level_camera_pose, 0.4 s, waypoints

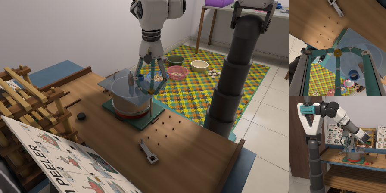R 18 403 571, 1 100 0, -78 1 62, 25, tips 0 -19 199, 17 9 199, -16 10 199. Base. Camera 567, -1 60 80, 100 2 0
R505601393501600500422501562025t500500500i500500500m500500500 B500500500

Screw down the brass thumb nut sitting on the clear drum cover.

R505601393500600500403500474030t500497500i501501500m498501500
